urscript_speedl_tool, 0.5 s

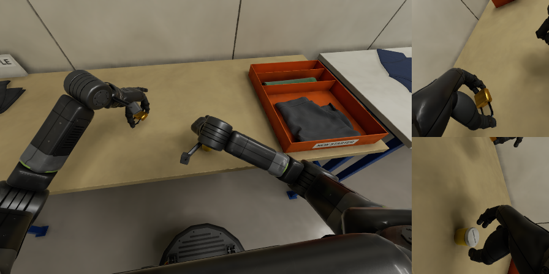R 6 519 372, 29 93 23, -62 0 79, 54, tips 15 13 124, 24 81 125, 6 83 125, -10 40 66, -21 39 59. L -235 442 419, -11 99 7, -38 3 -93, 60, tips 18 0 124, 25 -75 129, 3 -75 128, -17 -145 97, -39 -124 85. Base. Head -8 52. Camera 587, 0 81 59, 100 -1 0

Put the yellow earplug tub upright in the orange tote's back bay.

speedl(in_tool([0.013, 0.000, 0.032, 0.00, 0.00, 0.00]), a=5) # right
rq_move(107) # right
set_thumb([0.000, -0.005, 0.000]) # right
set_index([0.000, 0.003, 0.000]) # right
set_middle([0.000, 0.000, 0.000]) # right
set_ring([0.000, 0.000, 0.002]) # right
set_little([0.000, -0.001, 0.002]) # right
speedl(in_tool([0.000, 0.000, 0.000, 0.00, 0.00, 0.00]), a=5) # left
rq_move(135) # left
set_thumb([0.000, 0.000, 0.000]) # left
set_index([0.000, 0.000, 0.000]) # left
set_middle([0.000, 0.000, 0.000]) # left
set_ring([0.000, 0.000, 0.000]) # left
set_little([0.000, 0.000, 0.000]) # left
set_base([0.000, 0.000, 0.000])
set_head([0.00, 0.00])
